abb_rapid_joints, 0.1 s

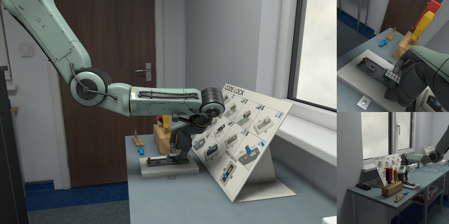R joints -11 24 64 35 -107 -98, 495 192 32, -18 -7 -98, -46 89 3, 10, tips 23 35 129, 24 75 131, 8 54 76, -13 52 67. Torso joints 720. Base. Camera 624 -615 398, -18 95 -24, 98 19 -1
MoveAbsJ [-11.4,24.4,63.6,35.5,-107.2,-97.7], vmax, fine, tool0;
g_MoveTo 10.5;
Set_thumb [22.6,34.8,128.9];
Set_index [23.9,75.2,130.9];
Set_middle [7.9,53.6,76.2];
Set_ring [-13.5,52.0,67.4];
Set_torso [719.9];
Set_base [0.0,0.0,0.0];

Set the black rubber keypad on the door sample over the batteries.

MoveAbsJ [-11.4,24.3,63.7,35.5,-107.3,-97.7], vmax, fine, tool0;
g_MoveTo 0.0;
Set_thumb [23.4,42.0,125.5];
Set_index [25.2,66.9,127.2];
Set_middle [7.9,53.7,76.1];
Set_ring [-13.4,52.1,67.4];
